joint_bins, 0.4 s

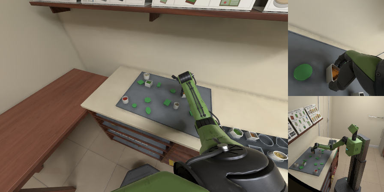R joints 26 36 88 -100 59, 523 -493 46, -4 -1 -100, 31 -95 0, 48, tips 15 13 124, 24 76 126, 6 76 126, -10 40 66. Torso joints 689. Base. Head -18 48. Camera 125 -25 592, 64 -21 -74, -31 -95 0

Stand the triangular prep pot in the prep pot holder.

131 130 131 122 126 81 130 146 126 127 121 127 128 120 126 128 128 125 128 128 128 128 128 128
